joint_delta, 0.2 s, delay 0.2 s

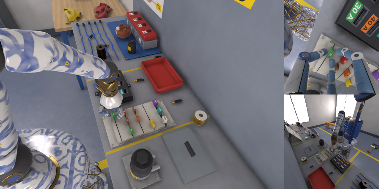R joints -30 13 8 123 -3 44 27, 345 221 50, 0 0 -100, 97 24 0, 27, tips 0 -22 147, 19 11 147, -18 11 146. Torso joints 477. Camera 384 -188 677, 13 62 -77, 99 -14 5

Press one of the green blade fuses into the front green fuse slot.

R499509499504497486502486t500508500i493496500m506497500
